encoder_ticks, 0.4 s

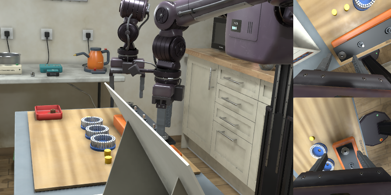R joints 107 32 -119 103 -67 10 85, 471 -142 128, 0 0 -100, -96 28 0, 88. L joints 103 40 -115 105 -71 5 -61, 463 180 120, 0 0 -100, -57 -82 0, 62. Torso joints 788. Base. Camera 828 1040 435, -33 -91 -25, -94 33 5
3269,2413,688,3217,1283,2162,3020,88,3219,2508,737,3244,1238,2104,1353,62,788,0,0,2048

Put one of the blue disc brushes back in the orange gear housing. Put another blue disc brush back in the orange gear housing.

3263,2376,674,3105,1292,2202,2902,92,3207,2514,756,3244,1226,2097,1932,92,787,0,0,2048
